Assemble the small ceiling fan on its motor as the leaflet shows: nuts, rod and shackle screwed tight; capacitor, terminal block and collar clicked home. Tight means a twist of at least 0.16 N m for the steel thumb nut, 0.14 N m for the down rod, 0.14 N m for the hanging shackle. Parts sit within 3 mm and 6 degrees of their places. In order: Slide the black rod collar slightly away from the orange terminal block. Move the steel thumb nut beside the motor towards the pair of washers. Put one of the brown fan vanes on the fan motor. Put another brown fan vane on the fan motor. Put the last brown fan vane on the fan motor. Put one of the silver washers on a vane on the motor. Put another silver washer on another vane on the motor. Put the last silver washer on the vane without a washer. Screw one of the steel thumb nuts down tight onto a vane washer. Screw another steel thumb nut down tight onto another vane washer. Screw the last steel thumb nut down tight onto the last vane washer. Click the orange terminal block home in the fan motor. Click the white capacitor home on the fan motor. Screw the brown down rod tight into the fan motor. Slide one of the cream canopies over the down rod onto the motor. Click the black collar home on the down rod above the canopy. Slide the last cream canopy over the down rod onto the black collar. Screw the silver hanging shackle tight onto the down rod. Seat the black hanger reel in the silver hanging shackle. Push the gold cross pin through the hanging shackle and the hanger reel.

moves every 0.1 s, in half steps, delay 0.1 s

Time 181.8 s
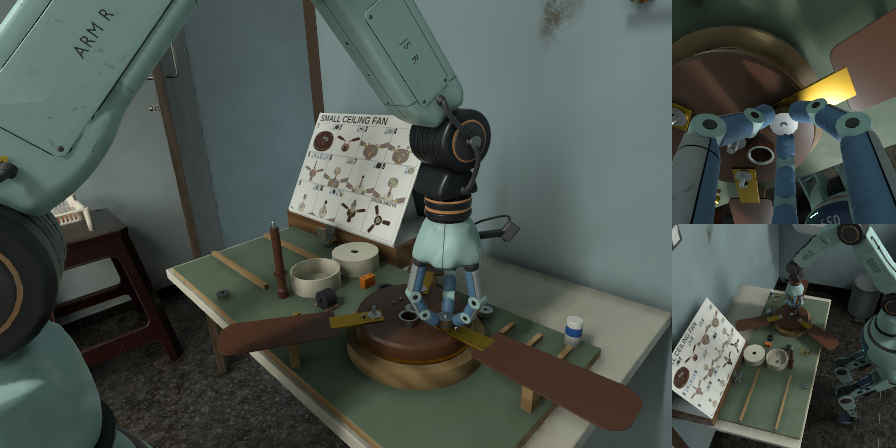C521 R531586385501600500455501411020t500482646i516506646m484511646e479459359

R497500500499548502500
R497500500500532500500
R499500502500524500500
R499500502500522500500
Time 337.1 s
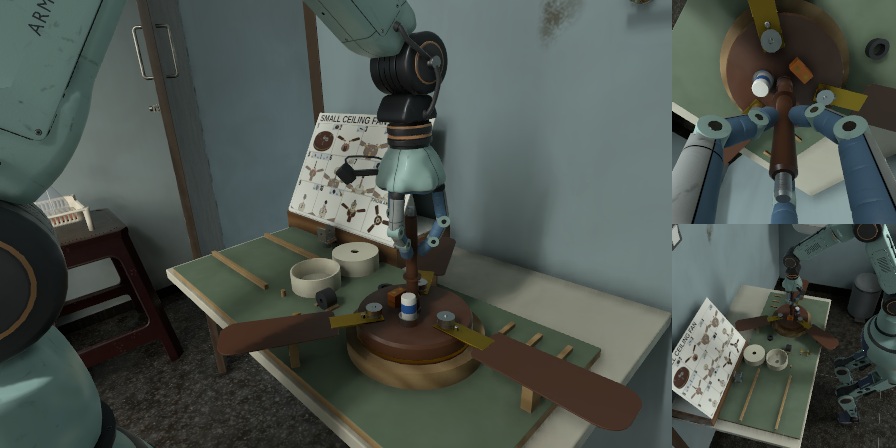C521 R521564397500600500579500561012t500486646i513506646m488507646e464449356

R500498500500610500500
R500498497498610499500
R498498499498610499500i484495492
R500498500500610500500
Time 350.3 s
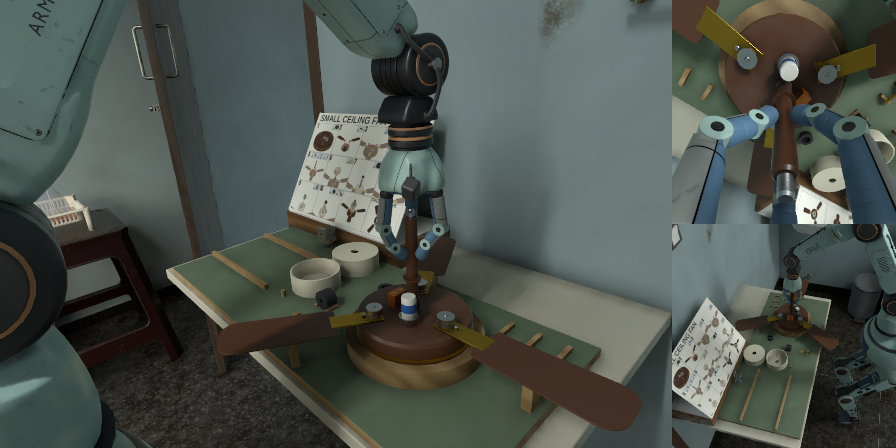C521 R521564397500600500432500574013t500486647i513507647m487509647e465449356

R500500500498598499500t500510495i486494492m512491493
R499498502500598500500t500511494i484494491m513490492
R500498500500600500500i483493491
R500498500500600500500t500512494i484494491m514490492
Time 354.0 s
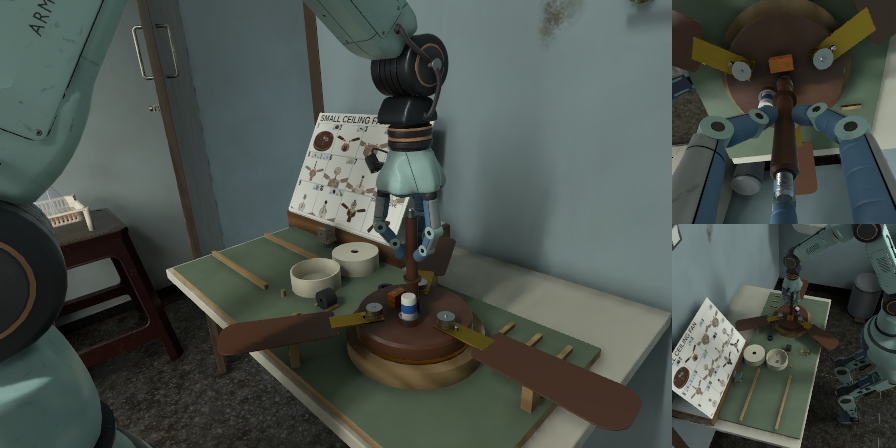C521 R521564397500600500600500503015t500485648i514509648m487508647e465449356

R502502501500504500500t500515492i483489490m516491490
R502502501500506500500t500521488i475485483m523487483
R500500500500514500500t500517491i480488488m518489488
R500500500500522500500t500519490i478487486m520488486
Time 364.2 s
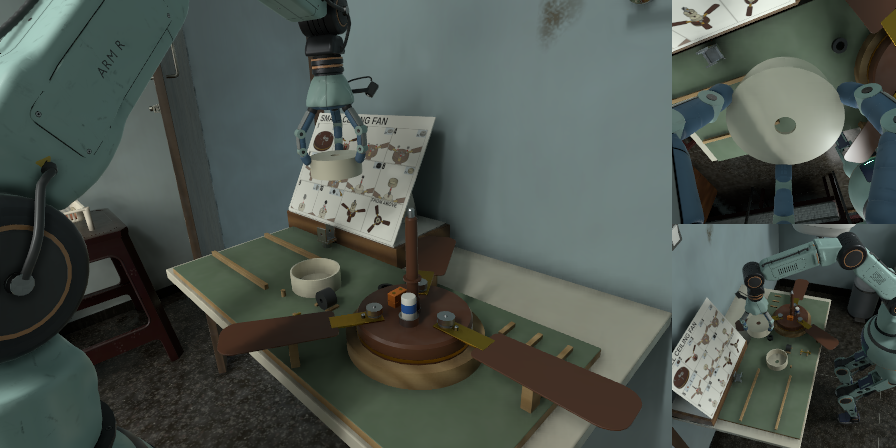C521 R493533461500600501487501401098t500444647i550529647m450528646e457461381

R500402443
R510424418
R520454398m512495500
R529480387
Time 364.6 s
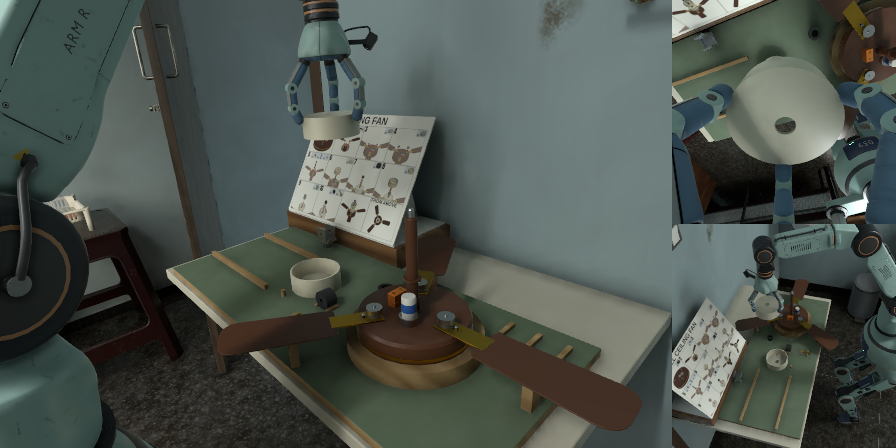C521 R495516441500600501487501401098t500444647i551529647m450529646e453450367

R533494383
R534500381
R536504382
R539510385
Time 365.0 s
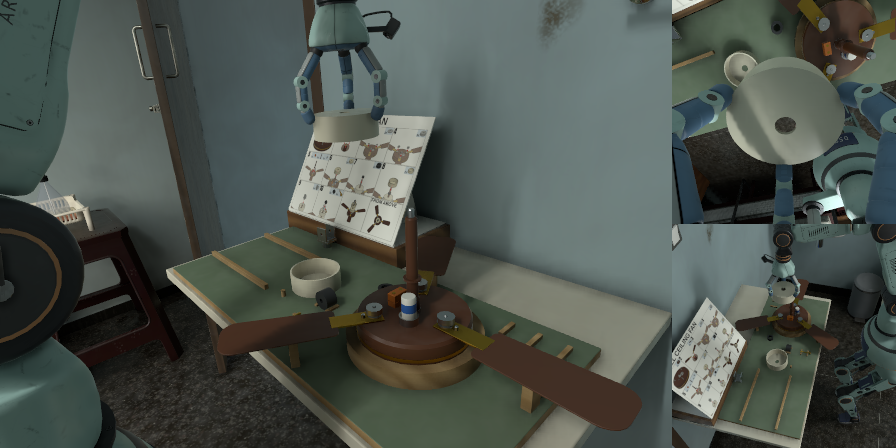C521 R502516418500600501487501401098t500444647i551529647m450529646e449442350

R548528400
R557550413
R559566440
R557572464
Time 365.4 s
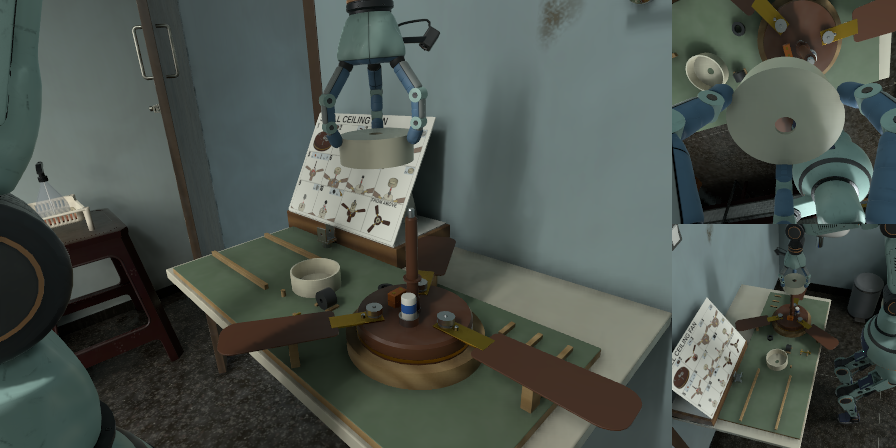C521 R513525400500600501487501401098t500444647i551529647m450529646e449440346

R548562479
R534548489
R519528495
hold
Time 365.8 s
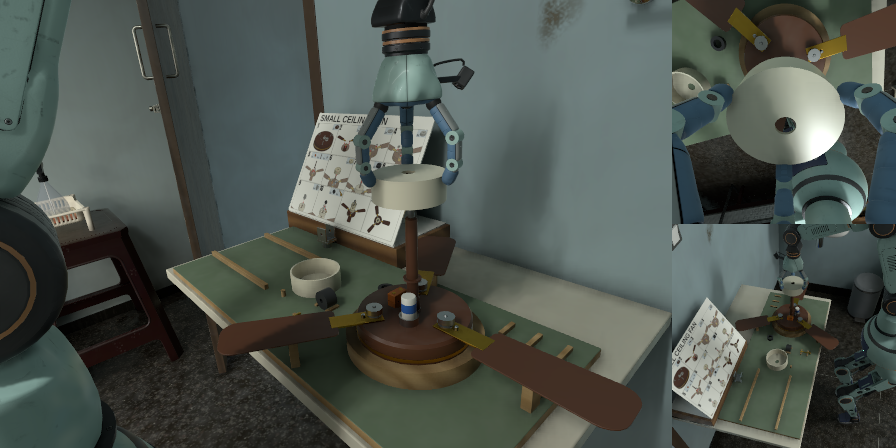C521 R521536397500600500487500401098t500444647i551529647m450529646e455443349

hold
hold
R499516502
R500534503
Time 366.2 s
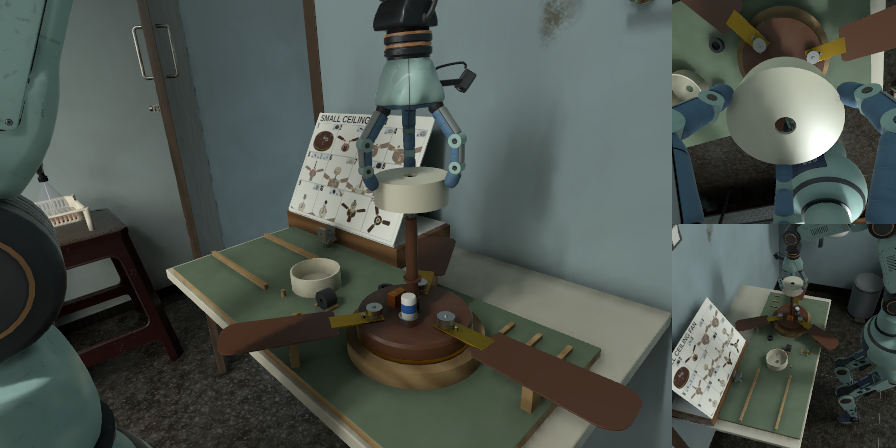C521 R521537397500600500487500401098t500444647i551529647m450529646e455443349

R500540503
R500538503
R500534500
R500526500
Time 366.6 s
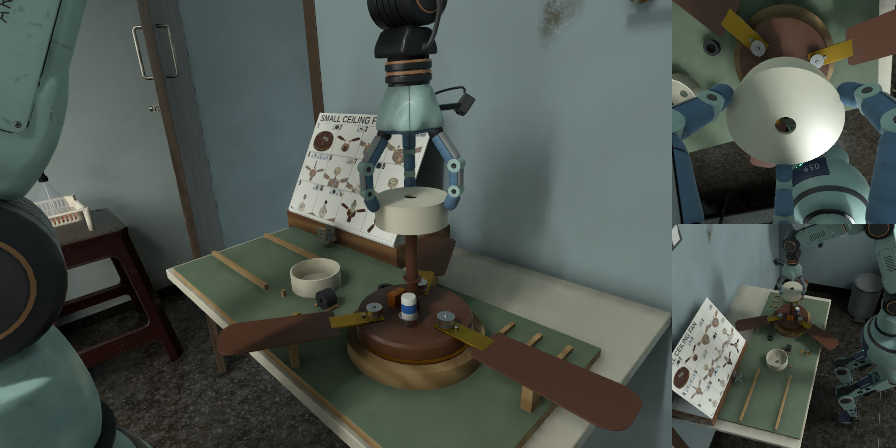C521 R521546397500600500487500401098t500444647i551529647m450529646e458445351

R500520500
R498516499
R500514500
R500512500
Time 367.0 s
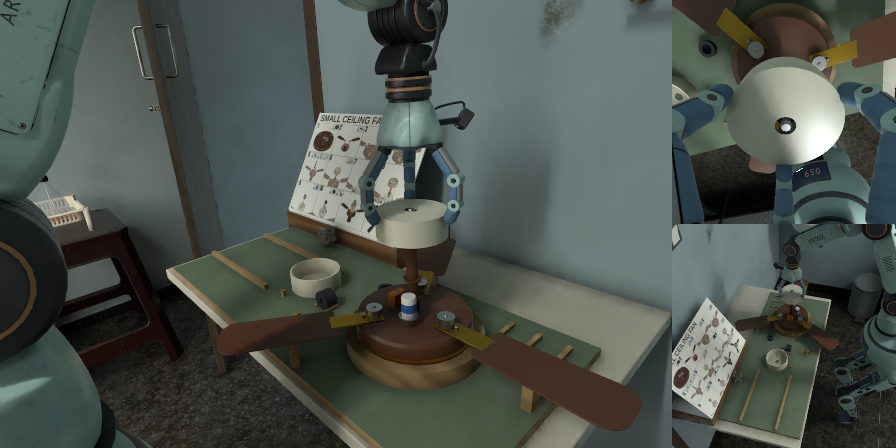C521 R521549397500600500487500401098t500444647i551529647m450529646e459446352

R500512500
R500514500
R500522500
R500530500
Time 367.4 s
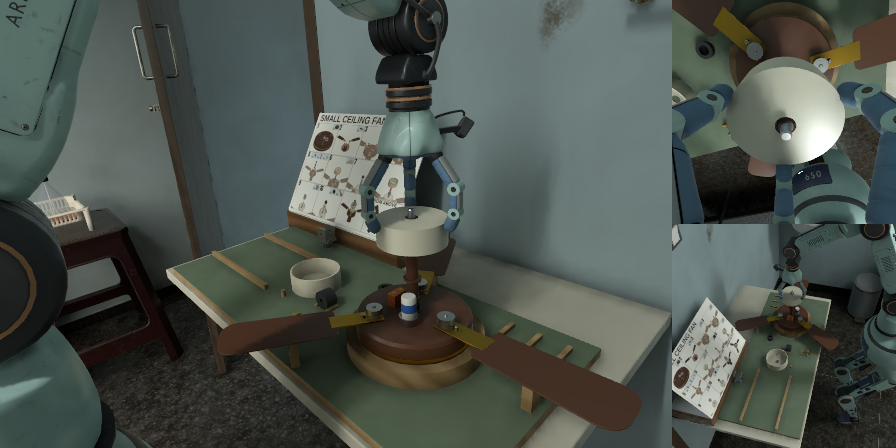C521 R521553397500600500487500401098t500444647i551529647m450529646e460446353

R500542500i487495500m512494500
R500550500
R502552501
R500552500
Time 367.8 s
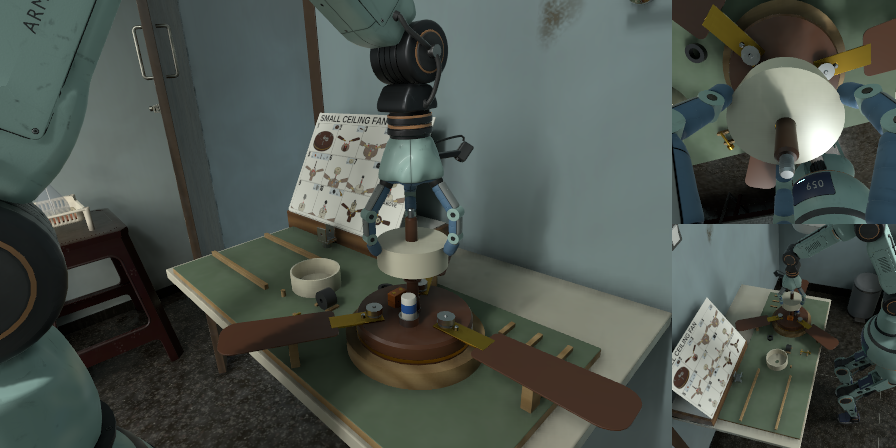C521 R521565397500600500487500401098t500444647i550529647m450529646e464449356

R500546500
R500536500
R500520500
hold
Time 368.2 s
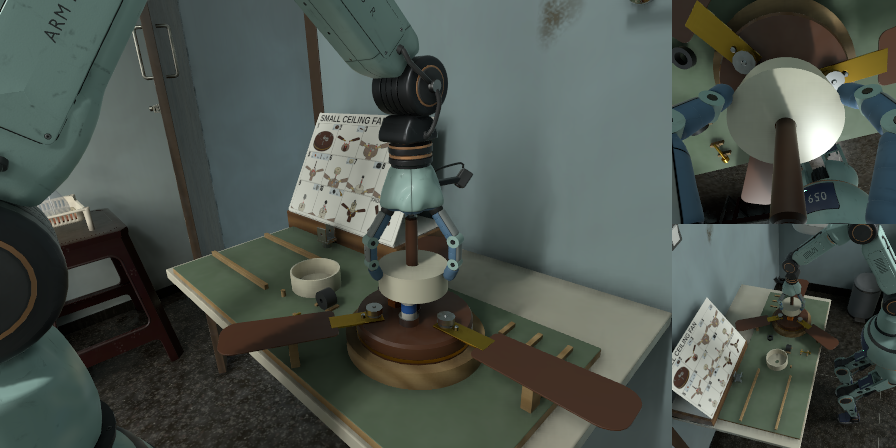C521 R521571397500600500487500401098t500444647i550529647m450529646e468452359

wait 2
Rt500506499i491495500m510495500
Rt500502500i497498500m503498500
Rt500499500i501501500m499501500
Rt500497500i503502500m497502500
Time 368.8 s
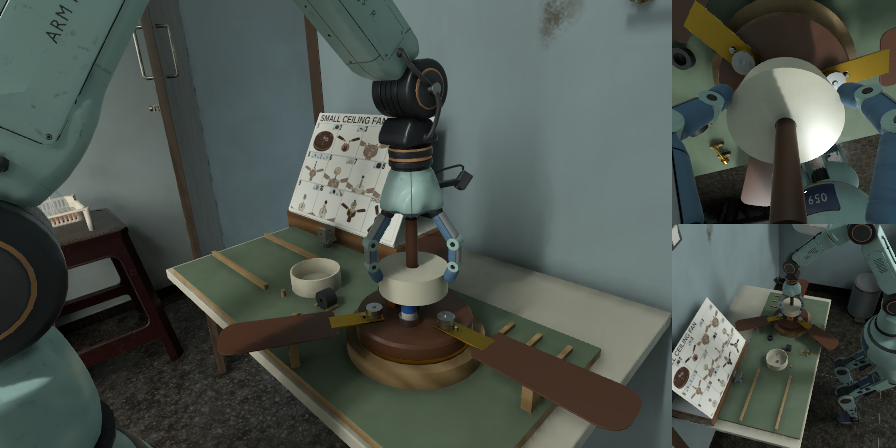C521 R521571397500600500487500401100t500443647i551530647m449529646e468452359

Rt500495500i504503500m496503500
Rt500493500i505503500m496503500
Ri503501500m497502500
Rt500497500i501500500
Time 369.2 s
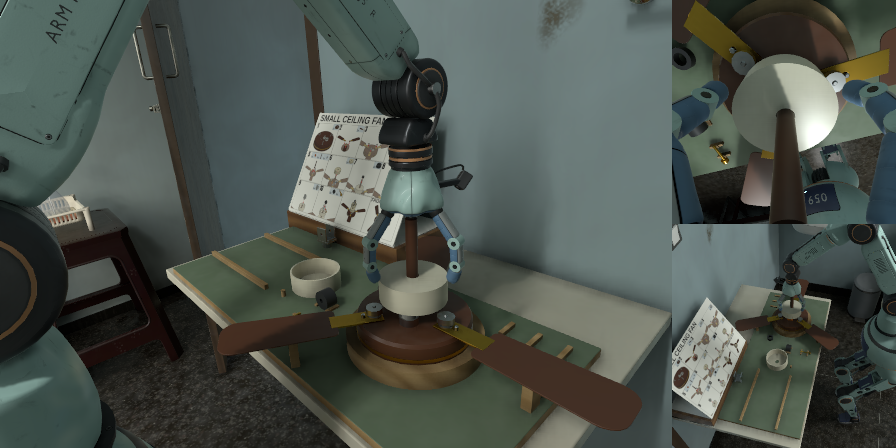C521 R521571397500600500487500401111t500437647i556532647m445532646e468452359

hold
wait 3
R500476500t500513500i490494500m511494500
R500448500
R500424500i490494500m511494500
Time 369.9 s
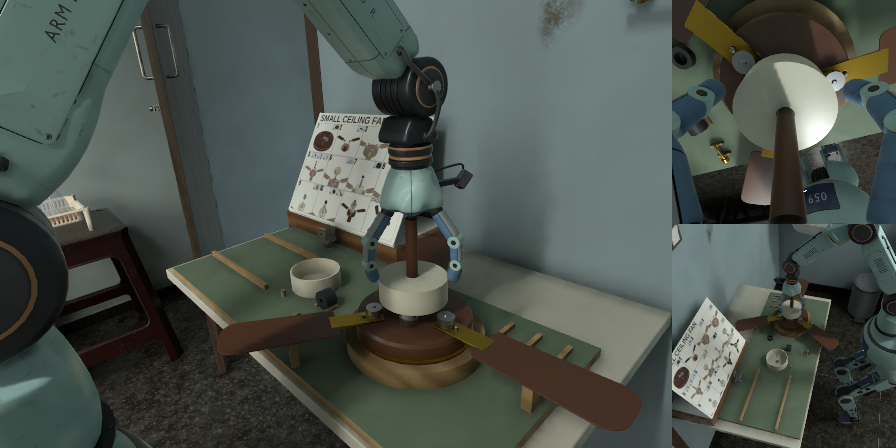C521 R521567398500600500487500401101t500442647i551530647m449530647e465450357

R500410500t500504500i490494500m510494500
R500398500t500502500i490494500m510493500
R500394503500498500500t500503500i490494500m510494500
R498398519500488500500t500506500i489494500m510494500
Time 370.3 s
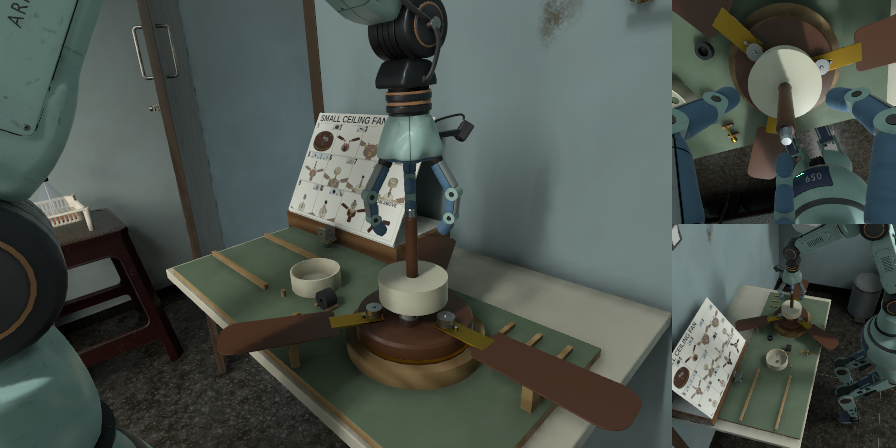C521 R521547398501600500487500401077t500450647i539522647m461522647e457444351

R493406541499478502500t500511500i489494500m510494500
R489428568499466502500t500512500i489494500m510494500
R485446588499458502500t500512500i495497500m504498500
R481466603500452500500t500512500i496498500m504498500
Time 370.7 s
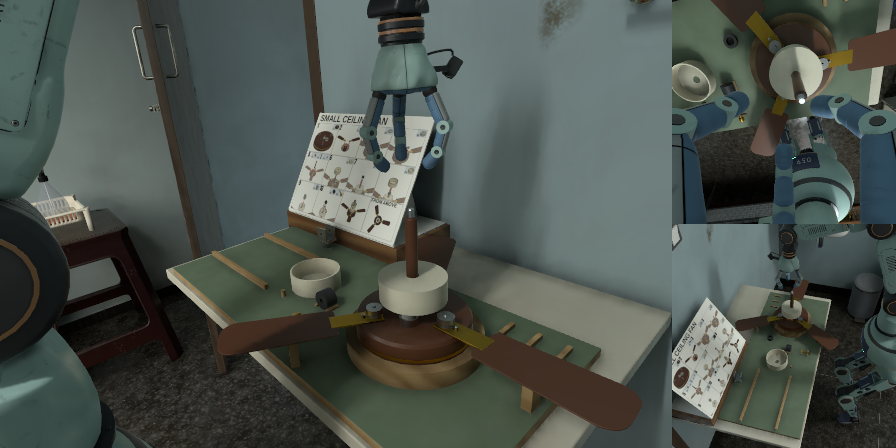C521 R519528408501600500507500400052t500461647i527516647m472516647e456445353

R482486606502450501500t500503499i495497499m505497499
R482516601502446501500t500504500i498499500m502499500
R484544590502444501500t500504499i495497499m504498499
R488576562502442501500t500509498i492495497m508496497
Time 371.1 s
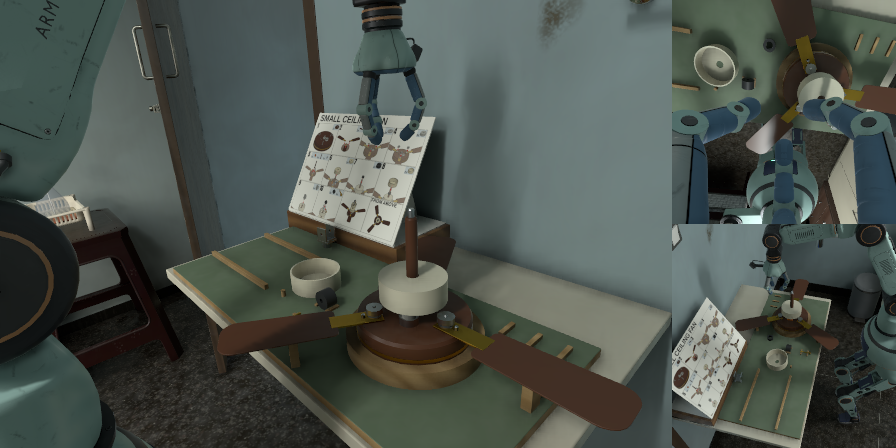C521 R515528430501600500544500410041t500469647i524514646m476514646e461452365

R494598533502442501500t500501500i499499500m502499500
R498608512503442500500t500499501i503502501m497501501
R499612502503442500500
R500610500502444501500
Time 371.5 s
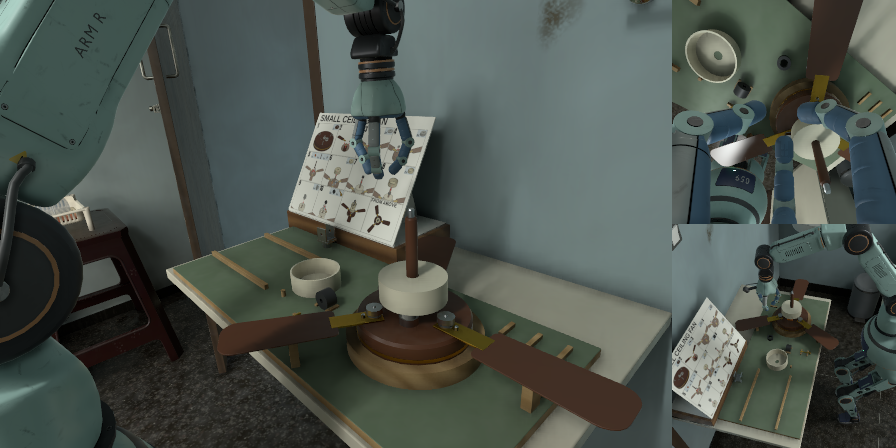C521 R514549437500600500578500438036t500472646i522512646m478513646e465458372

R500610500500446500500i502501500
R500610500501448498500
R498606499503452500500
R500598497502460501500
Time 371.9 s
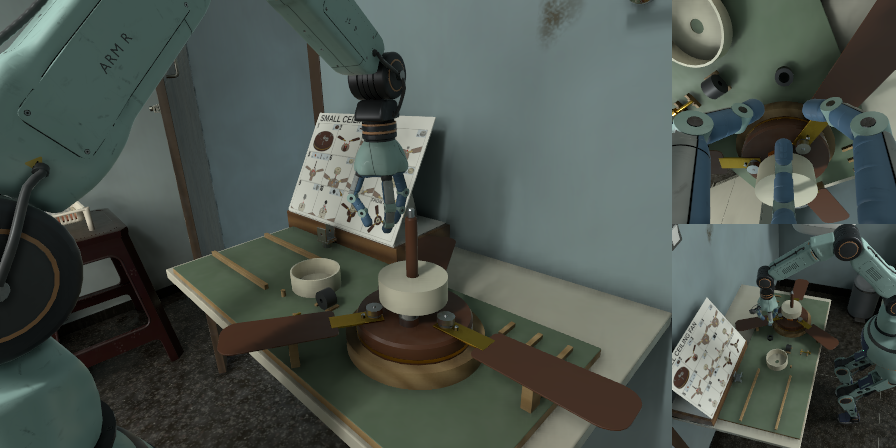C521 R514573437500600500596500473040t500471647i524514647m476514646e470466379

R501586498500468500500
R500570500500478500500
R498550499501486498500
R498526499501492498500
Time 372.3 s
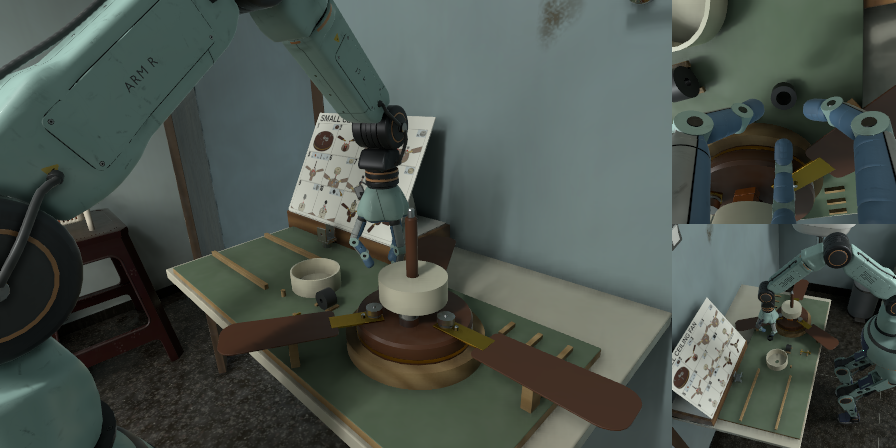C521 R514590437500600500600500494040t500471647i524514646m476514646e474473383

R500508500
hold
hold
R500520500
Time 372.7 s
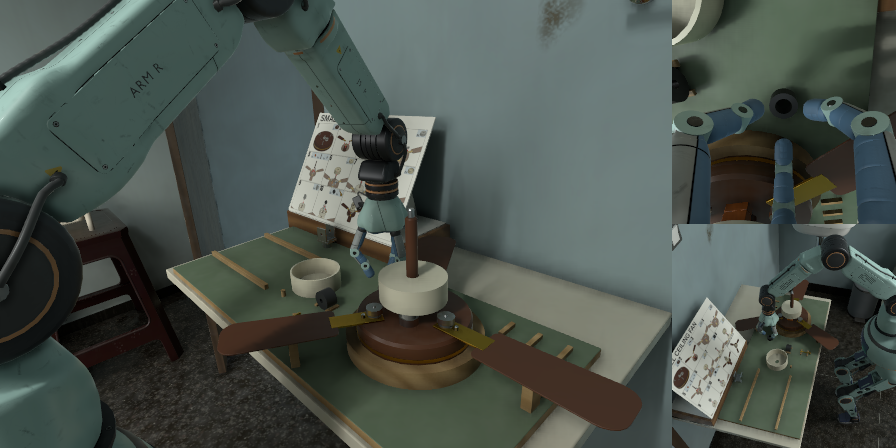C521 R514593437500600500600500497040t500471647i524514646m476514646e474474384

R500540500
R500544500
R500534500
R500520500
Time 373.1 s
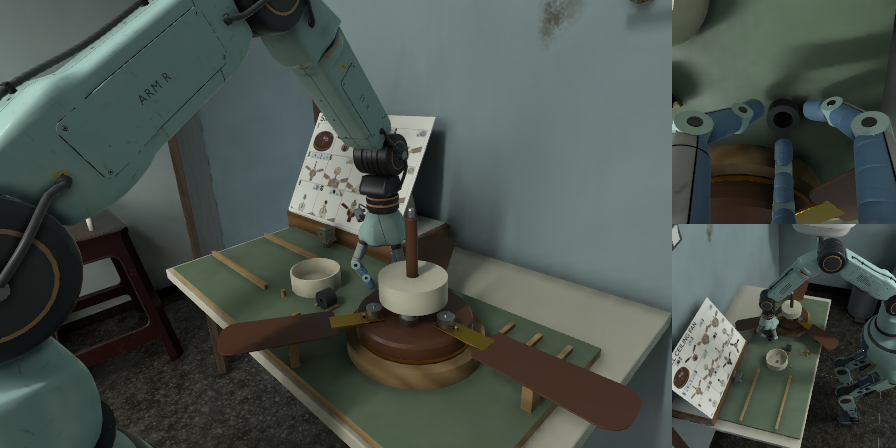C521 R514601437500600500600500497040t500471647i524514646m476514646e476478386

hold
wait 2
Rt500506500i496498500m504498500
hold
Rt500506500i496498500m504498500
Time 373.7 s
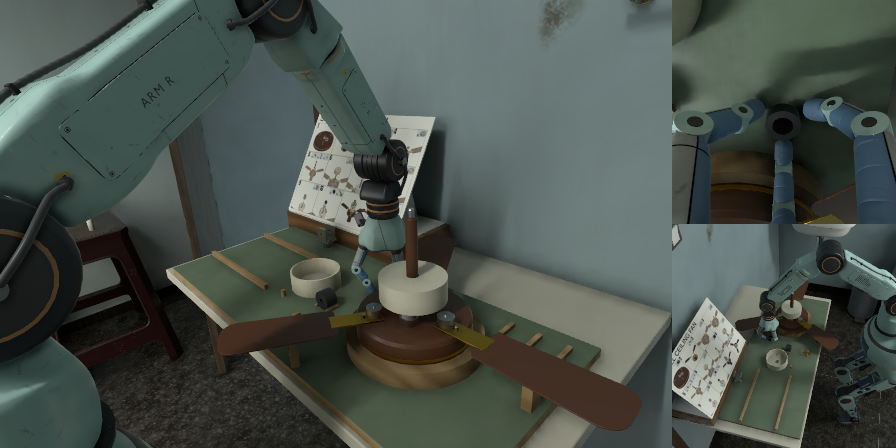C521 R514602437500600500600500497036t500474647i523513647m477513646e476479386

Rt500506500i496498500m504498500
Rt500506500i496498500m504498500
Rt500501500i496498500m499500500
Rt500502499i499499499m501499499
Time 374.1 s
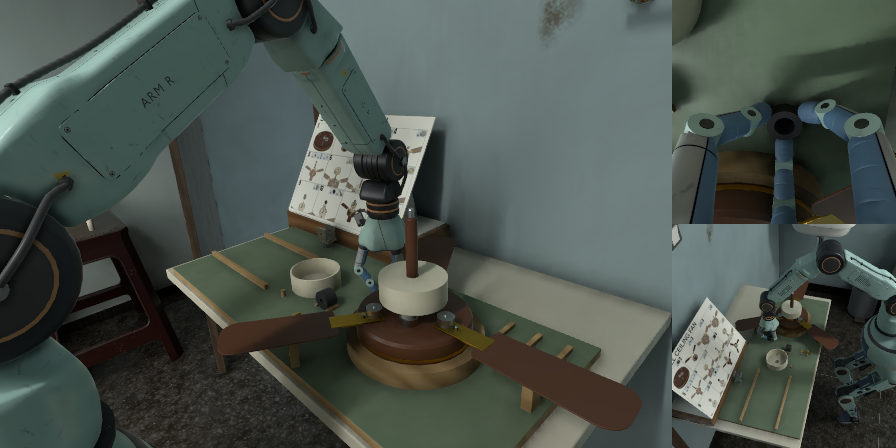C521 R514602437500600500600500497028t500479648i519511647m480512647e476479386

Rt500506497i494496497m507495497
Rt500511496i490494495m513493495
Rt500510496i491494496m511493495
hold
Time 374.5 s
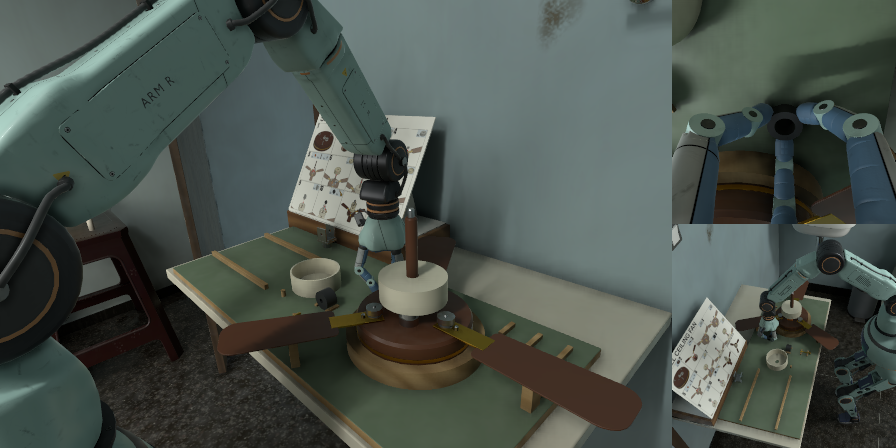C521 R514602437500600500600500497026t500481647i518511646m481512646e476479386

Rt500508497
hold
hold
R497470495
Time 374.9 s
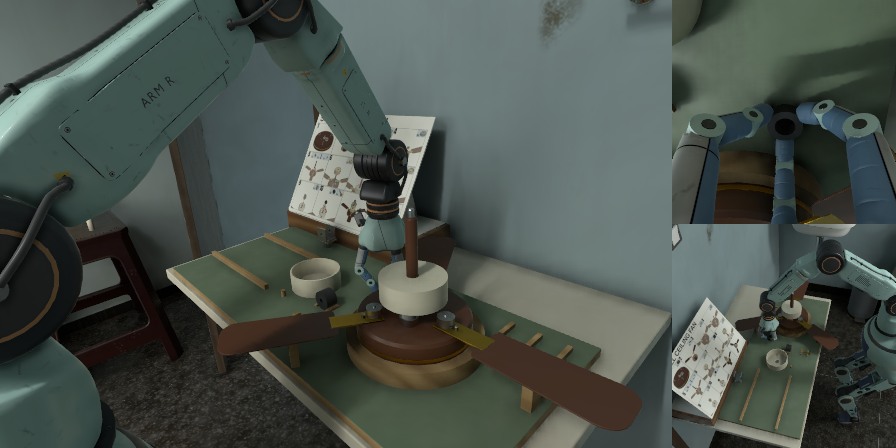C521 R514602437500600500600500497026t500481647i519510646m481512646e476479386

R493436487
R484410472
R474398456
R469394446t500509496i490495495m510492495
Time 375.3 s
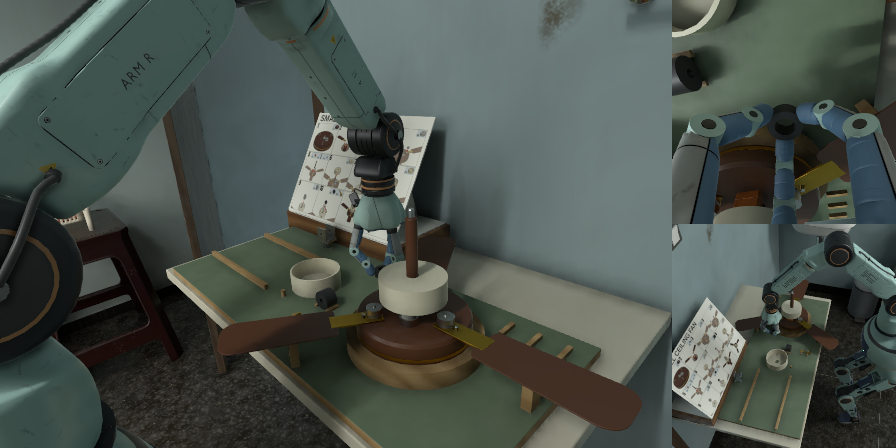C521 R511584431501600501600499497026t500480647i519510646m481512646e470465378

R466390440t500510496i488495495m511492495
R465390438t500511495i487494494m513491494
R463388437t500512495i487493494m514491493
R466392437
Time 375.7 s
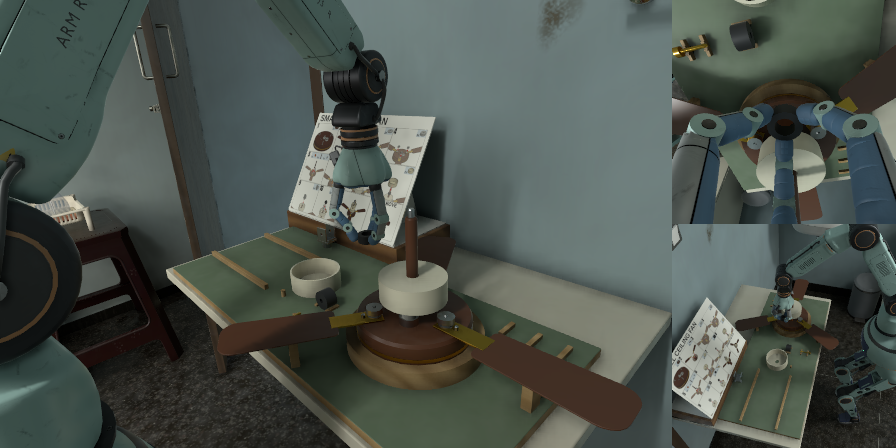C521 R503561418501600501600499497025t500481647i518511646m480512646e458449361

R472392436
R496400432
R530420431
R570462446
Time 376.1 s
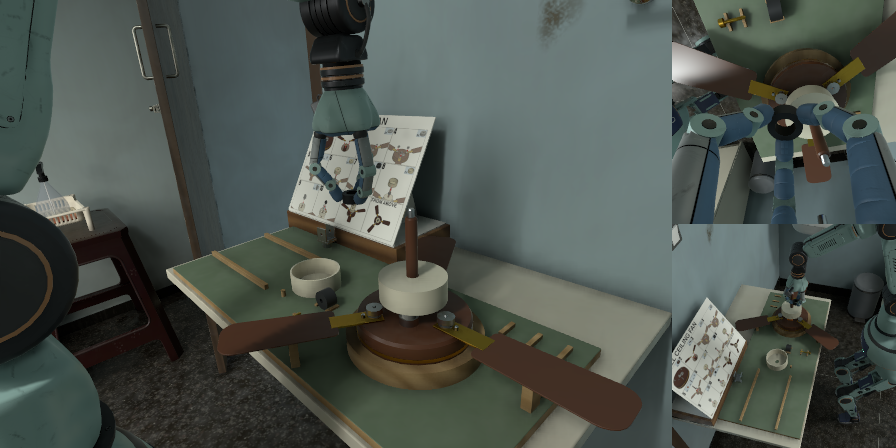C521 R502540403501600501600499497025t500481647i518511646m481512646e447440346

R594500463
R587518478
R565518486
R535510492
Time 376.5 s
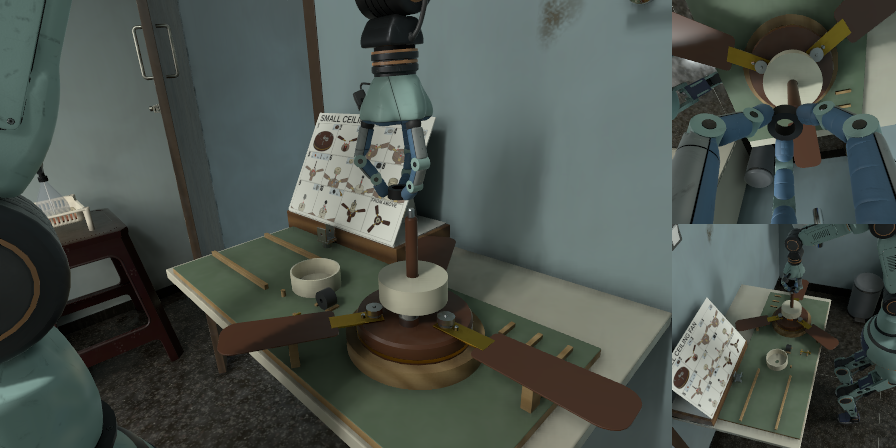C521 R520541397500600501600500497025t500481647i518511646m481512646e456444350

hold
R501500498
hold
R500502500
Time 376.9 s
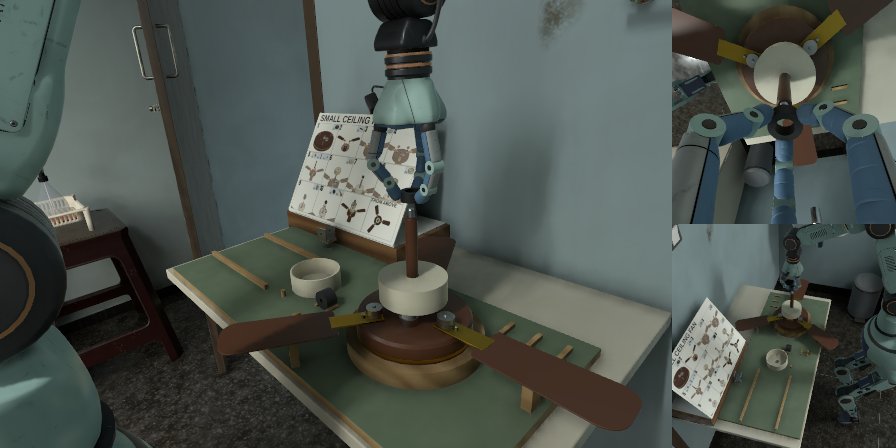C521 R521542397500600500600500497025t500481647i518511646m481512646e457444350

R499512502
R497524503
R499522502
R500516500
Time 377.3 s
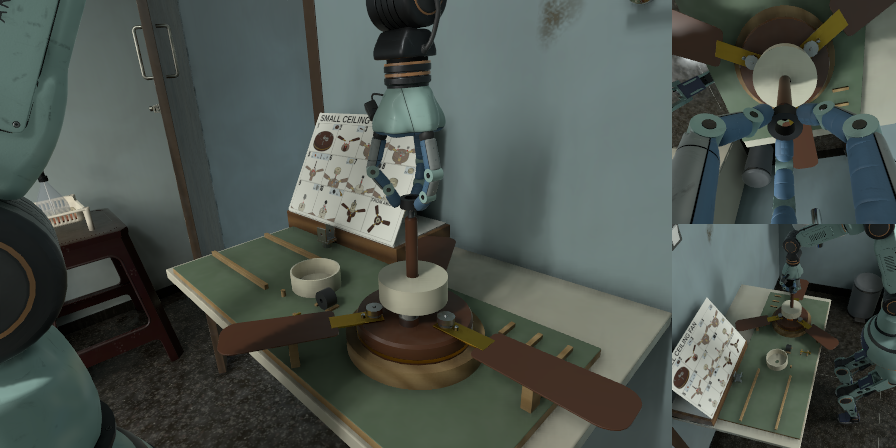C521 R521546397500600500600500497025t500481647i518511646m481512646e458445351

R498514499
R498514499
R500512500
R502514501
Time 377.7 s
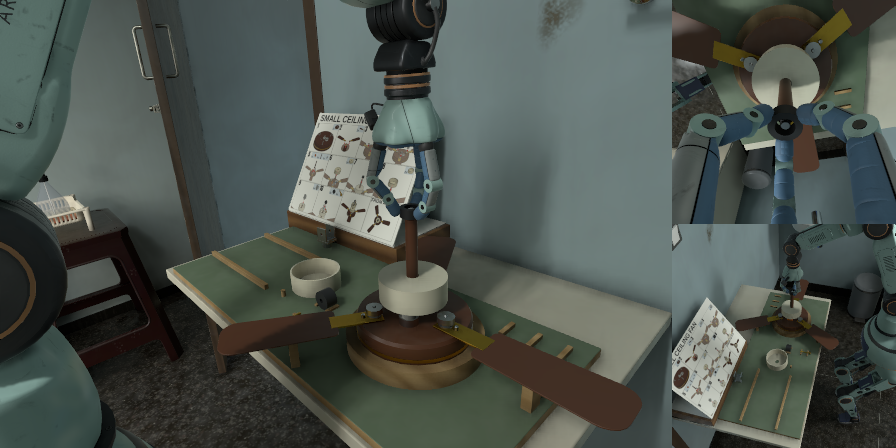C521 R521548397500600500600500497025t500481647i518511646m481512646e458445352

R500522500
R500532500
R500542500
R500548500
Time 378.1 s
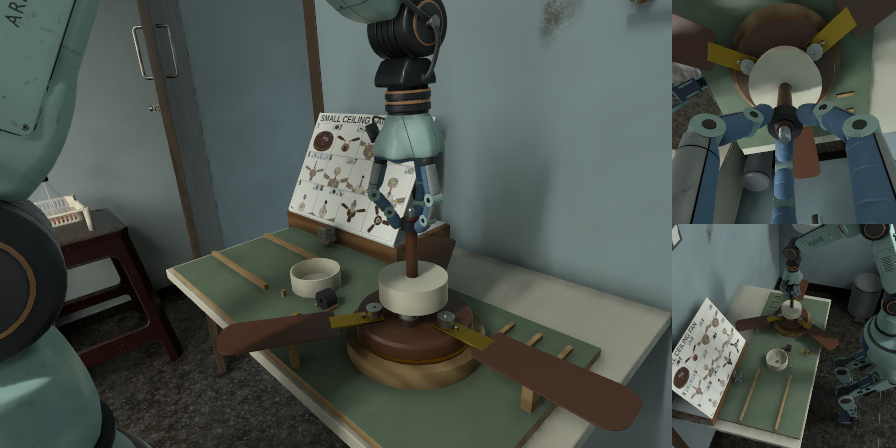C521 R521556397500600500600500497025t500481647i518511646m480512646e461447354

R500544500
R500538500
R500520500
hold
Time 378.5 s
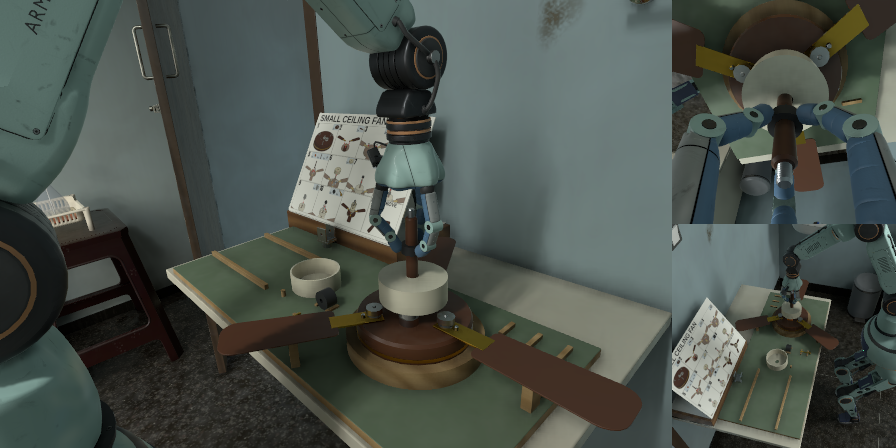C521 R521563397500600500600500497025t500481647i518511646m480512646e464449356

hold
R500500500
R500504500
R500508500
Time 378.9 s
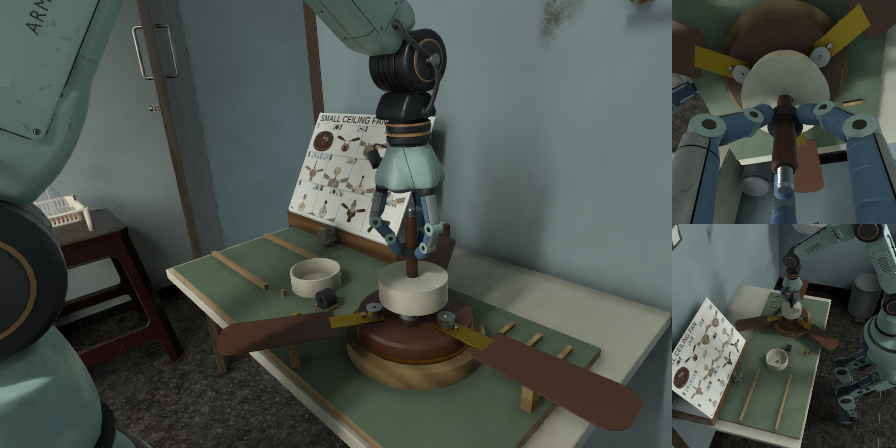C521 R521563397500600500600500497025t500481647i518511646m480512646e464449356

R500508500
R500508500
R500510500
R500514500
R500516500
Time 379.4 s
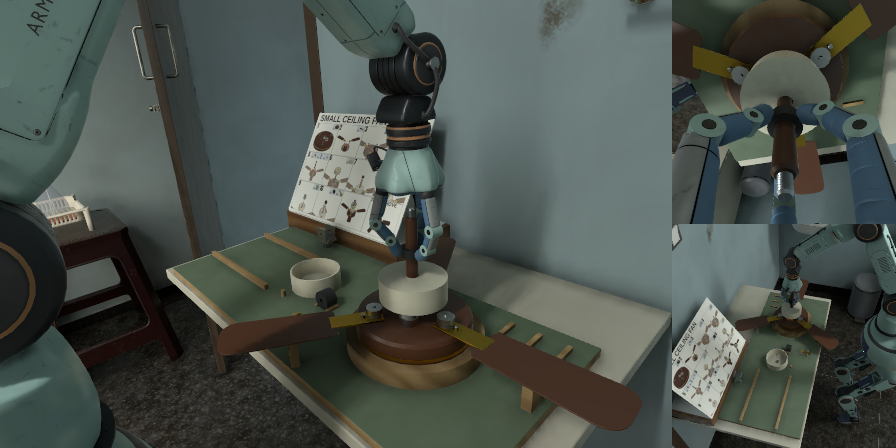C521 R521564397501600500600499497025t500481647i518511646m481512646e464449356

R500518500
R500522500
R500524500
R500524500
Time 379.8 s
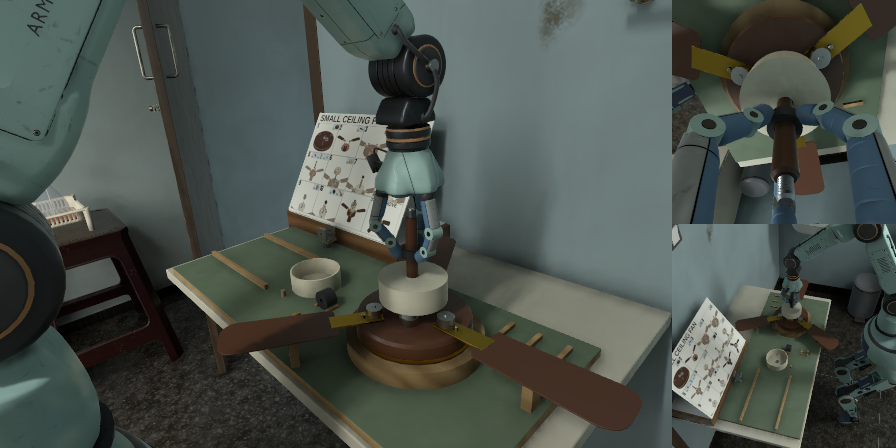C521 R521565397501600501600499497025t500481647i517510645m481511645e465449356

R502500501
hold
hold
hold
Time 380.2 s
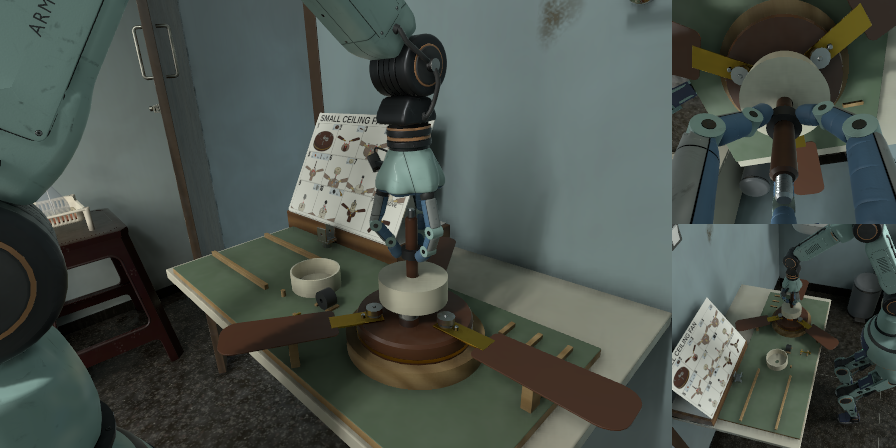C521 R521564397500600500600500497025t500480647i517510645m480511646e465449356

R500504500
hold
R500500500
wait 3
R500502500t500510496i490494496m512493496
R500504500t500504499i496498499m505497499
R500504500499500502500t500499500i501500500m499500500
Rt500497500i502501500m497501500
